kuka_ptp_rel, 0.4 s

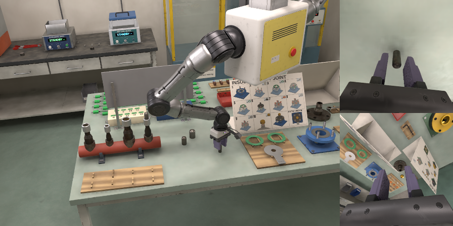R joints 17 117 -16 135 -69 74 2, 299 -420 530, 0 0 -100, 52 -85 0, 34. L joints 42 26 -125 115 23 -71 116, 142 103 45, 0 0 -100, -1 100 0, 33. Torso joints 560. Base. Camera -836 1116 1045, 70 -51 -50, -61 -79 -6

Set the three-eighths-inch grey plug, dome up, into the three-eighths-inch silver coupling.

L: PTP_REL {A1 -0.45, A2 -0.85, A3 -0.76, A4 -2.64, A5 -0.30, A6 1.95, A7 0.23}
